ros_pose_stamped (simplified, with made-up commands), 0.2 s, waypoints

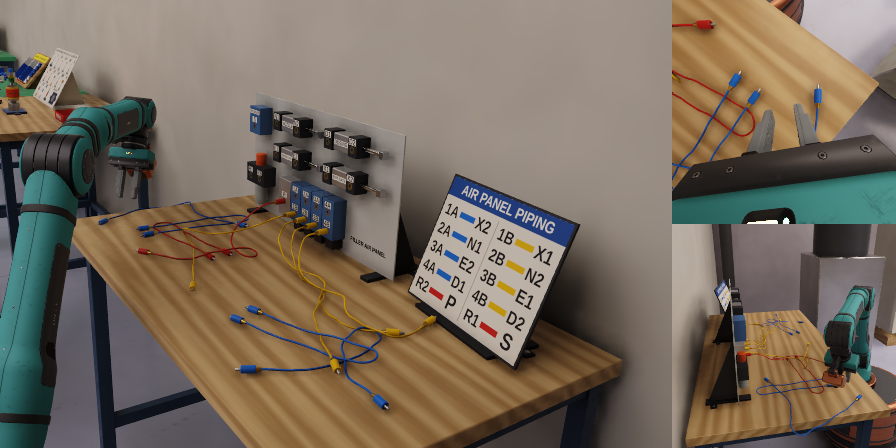R 355 742 86, -21 -36 -91, -88 48 1, 28. Base. Camera 193 -1059 617, 38 87 -32, 92 -38 5
pose: {position: {x: 0.3553, y: 0.7425, z: 0.0855}, orientation: {x: 0.498, y: -0.841, z: 0.104, w: 0.185}}
gripper: {position: 0.0281}
base: {forward: 0.0000, left: 0.0000, turn_left: 0.000}

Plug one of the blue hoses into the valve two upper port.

pose: {position: {x: 0.4109, y: 0.7278, z: 0.0912}, orientation: {x: 0.593, y: -0.777, z: 0.128, w: 0.168}}
base: {forward: -0.0001, left: 0.0000, turn_left: 0.000}
